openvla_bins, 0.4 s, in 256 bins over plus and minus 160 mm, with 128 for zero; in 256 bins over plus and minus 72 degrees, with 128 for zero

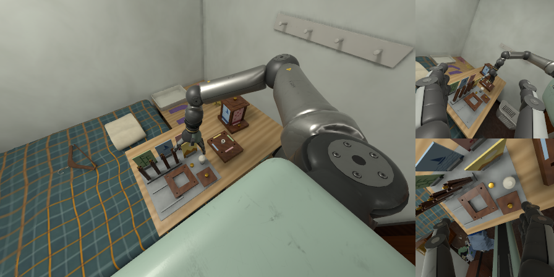R -94 56 725, -17 66 73, 97 -1 23, 126, tips 0 -75 145, 23 74 147, 0 74 147, -23 74 147. L -443 166 233, 41 -67 62, 86 5 -51, 126, tips 0 76 145, 23 -74 147, 0 -74 147, -23 -74 147. Base. Head -35 53. Camera 867, 0 -60 -80

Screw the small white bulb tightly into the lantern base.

159 102 142 133 140 124 255 128 128 128 128 128 128 128 128 128 128 128 128 128 128 128 128 128 128 255 128 128 128 128 128 128 128 128 128 128 128 128 128 128 128 128 128
